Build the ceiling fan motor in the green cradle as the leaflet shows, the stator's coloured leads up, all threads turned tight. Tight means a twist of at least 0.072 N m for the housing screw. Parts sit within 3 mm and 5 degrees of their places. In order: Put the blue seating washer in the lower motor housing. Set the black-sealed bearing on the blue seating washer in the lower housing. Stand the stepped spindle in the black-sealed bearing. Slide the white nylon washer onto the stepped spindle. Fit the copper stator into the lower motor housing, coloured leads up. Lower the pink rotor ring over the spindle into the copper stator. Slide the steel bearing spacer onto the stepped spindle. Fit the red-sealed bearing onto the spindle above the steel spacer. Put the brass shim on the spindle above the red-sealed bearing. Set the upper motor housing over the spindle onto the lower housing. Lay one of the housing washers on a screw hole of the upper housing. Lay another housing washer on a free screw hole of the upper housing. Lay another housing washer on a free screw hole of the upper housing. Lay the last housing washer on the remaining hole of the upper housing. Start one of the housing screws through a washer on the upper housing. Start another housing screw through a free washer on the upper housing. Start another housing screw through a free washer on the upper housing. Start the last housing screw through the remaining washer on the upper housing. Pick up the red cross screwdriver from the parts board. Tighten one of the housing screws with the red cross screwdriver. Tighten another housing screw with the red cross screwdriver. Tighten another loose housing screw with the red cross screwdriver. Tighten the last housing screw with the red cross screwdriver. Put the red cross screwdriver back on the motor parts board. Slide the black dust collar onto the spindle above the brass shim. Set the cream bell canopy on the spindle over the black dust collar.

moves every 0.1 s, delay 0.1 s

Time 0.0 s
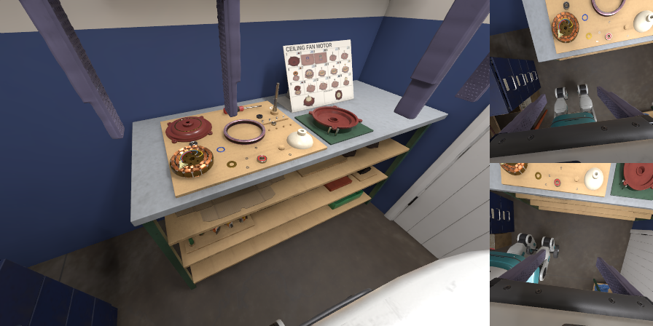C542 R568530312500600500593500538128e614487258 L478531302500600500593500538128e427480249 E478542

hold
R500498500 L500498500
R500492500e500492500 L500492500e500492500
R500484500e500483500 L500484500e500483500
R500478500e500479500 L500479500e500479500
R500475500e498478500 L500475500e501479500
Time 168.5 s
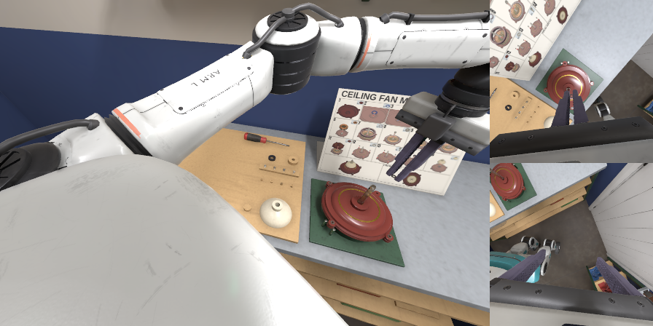C545 R599529191500600500565500424128e563487130 L588584320500600500549500413009e513521323 E549546

B544500500
B531500500
B515500500
hold
hold
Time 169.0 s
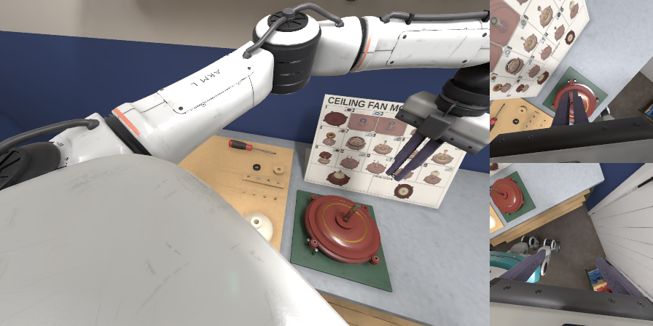C545 R599529191500600500565500424128e563486130 L588584320500600500549500413009e513521322 E549546

hold
hold
hold
hold
L503510501
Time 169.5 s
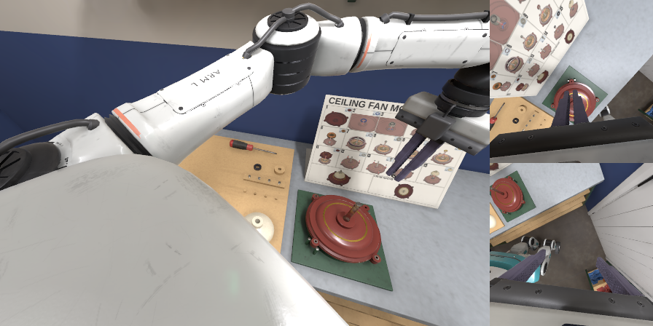C545 R599529191500600500565500424128e563487130 L588584320500600500549500413009e513521323 E549546

L506523503
L508534504
L508539505
L507541504
L506540503
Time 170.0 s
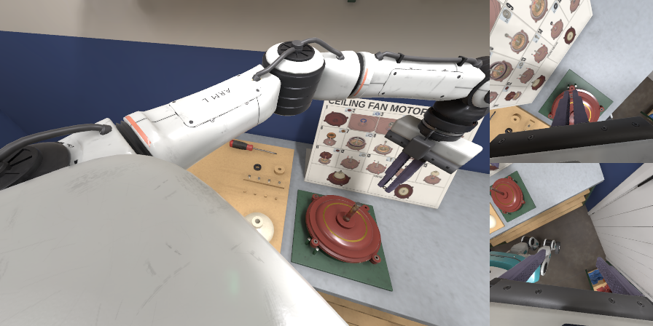C545 R599529191500600500565500424128e563486130 L591602322500600500549500413009e517532320 E549546

L504533502
L502524501e503510497
L501512500
L501503500
L500500501
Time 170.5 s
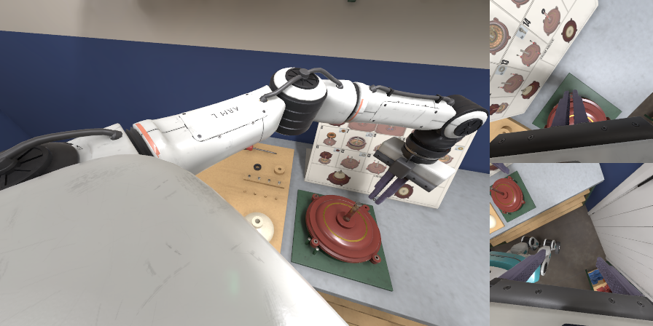C545 R599529191500600500565500424128e563486130 L593613322500600500549500413009e518537319 E549546

hold
hold
hold
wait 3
L495504497
L491509494
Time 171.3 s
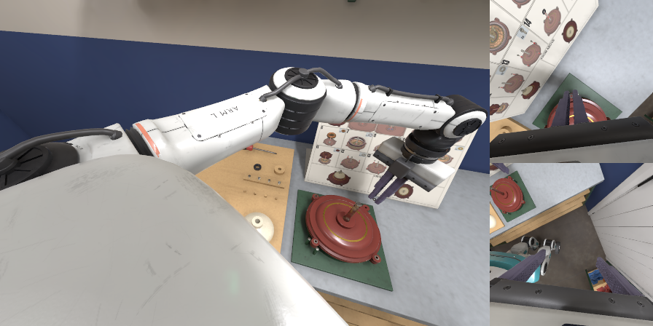C545 R599529191500600500565500424128e563486130 L592614322500600500549500413009e517537320 E549546

L491513494
L494514496
L497511498
L499508500
L500504500
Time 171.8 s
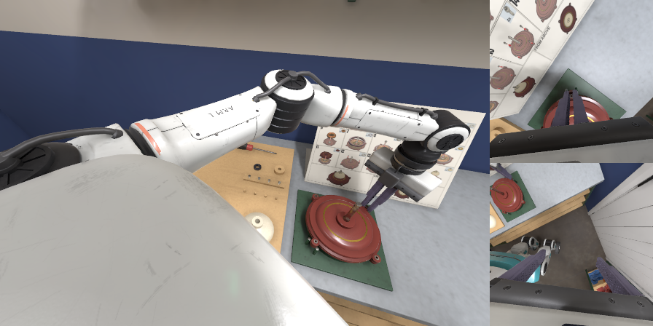C545 R599529191500600500565500424128e563486130 L589620320500600500549500413009e515539323 E549546

L500501499500500500506
hold
hold
hold
hold
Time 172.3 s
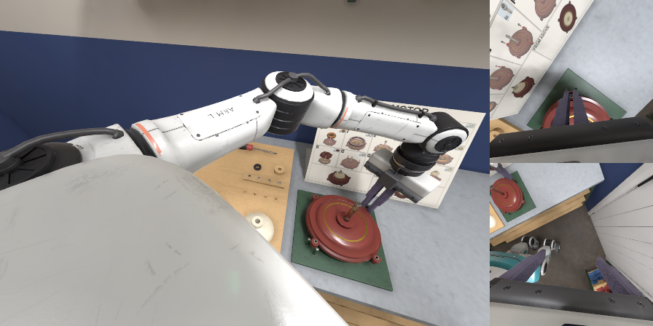C545 R599529191500600500565500424128e563486130 L589620320500600500549500413015e515540323 E549546

hold
L499499501
L494490504500498500500
L487481507500496500500
L473483513500494500500e475484525
L461491519500492500503e463485532
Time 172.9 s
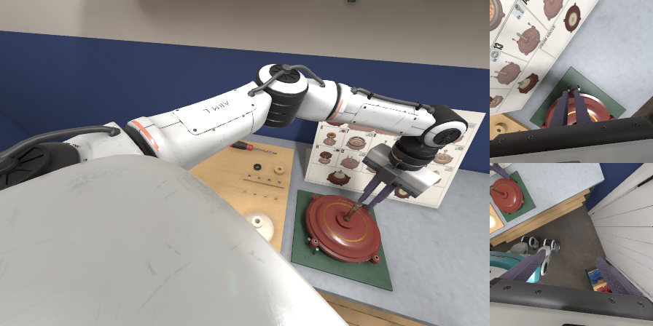C545 R599529191500600500565500424128e563486130 L585615322500600500553500415015e508535330 E549546

L455496522499489501500e459490531
L453499522499487501504e456494528
L453501522500488501500e456496524
L454502522500489501500e455496520
L454505522499488501500e457497516
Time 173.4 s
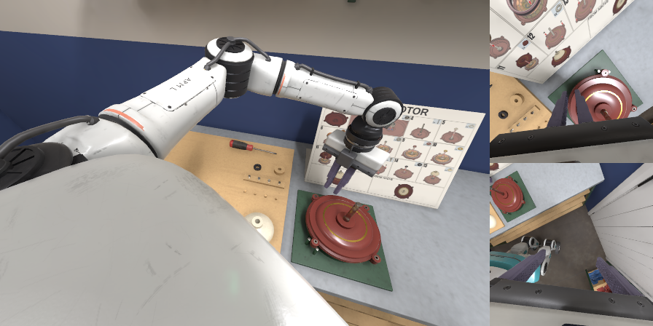C545 R599529191500600500565500424128e563487130 L560613334501600501569500428019e484531345 E549546

L454507522499488501500
L455510521500489501500
L457511520500489501500
L464511517500491501500
L474510512500493500500
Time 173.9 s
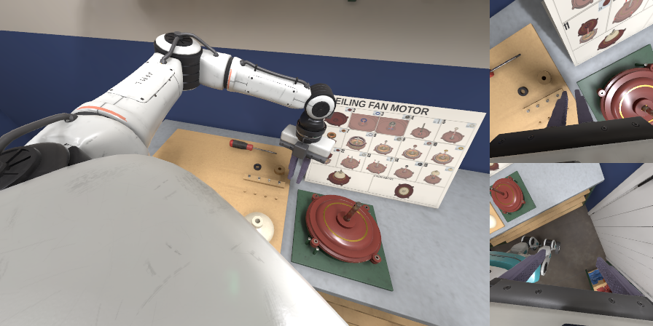C545 R599528191500600500565500424128e563486130 L535618346500600500584500445019e461532350 E549546

L486506507
L495502502500499501500
hold
hold
hold
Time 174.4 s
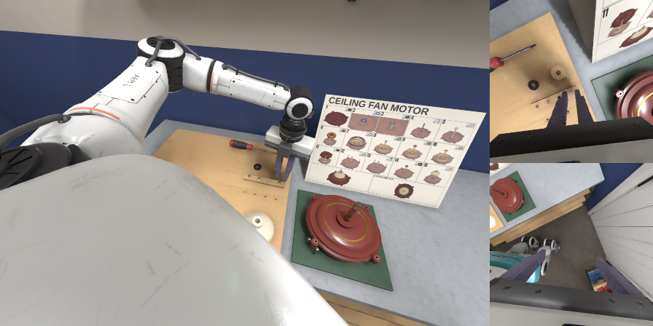C545 R599528191500600500565500424128e563486130 L530620348500600500586500449019e457533350 E549546

hold
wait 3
L498508500
L497515500
L497515500
L499511500
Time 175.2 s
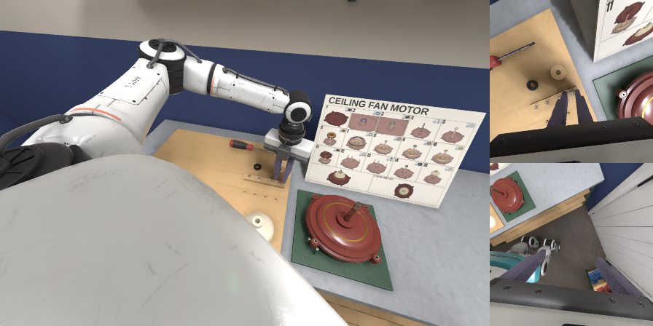C545 R599528191500600500565500424128e563486130 L529624348500600500586500449019e457535350 E549546

hold
hold
L500500500500500500481
hold
hold
hold
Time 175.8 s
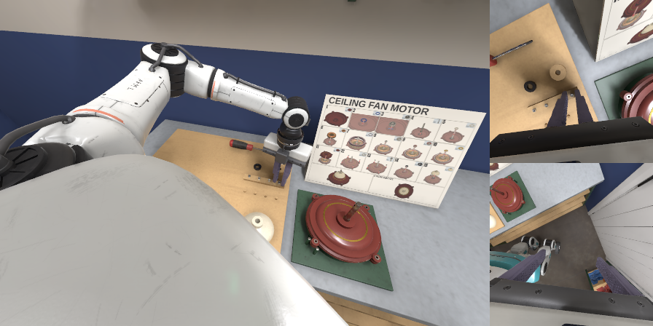C545 R599528191500600500565500424128e563486130 L529626348500600500586500449009e457536350 E549546

hold
hold
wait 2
L500490500e498494500
L502479499500499500500e499489500
Re500501500 L509472494500493500500e505487499
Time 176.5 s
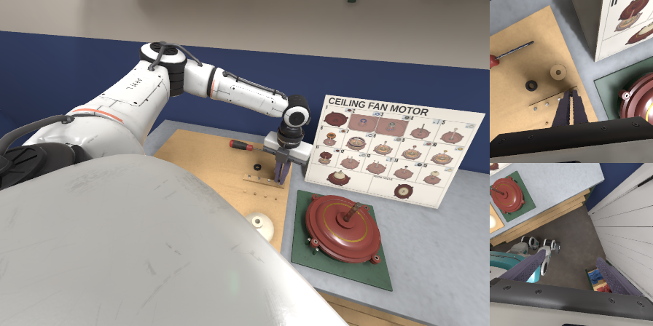C545 R599530191500600500565500424128e563487130 L529623348500600500586500449008e457535350 E549546

L517471489500487500500e514486498
L523473486500484500500
L529477483499483500500
L534489480499482500500
L536501479500483500500
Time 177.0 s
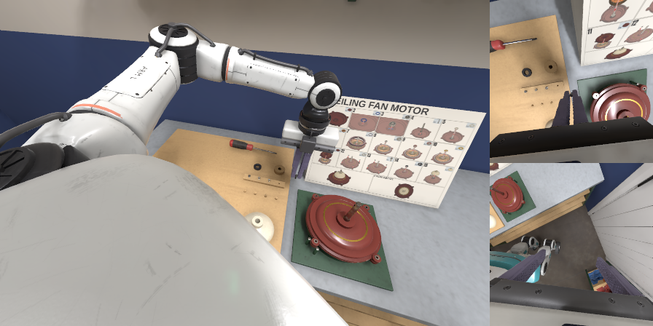C545 R599528191500600500565500424128e563486131 L543609340500600500597500478008e470528348 E549546

L532507481500485499500
L526507485500487499500
L514505491500493499500
L505502497
hold
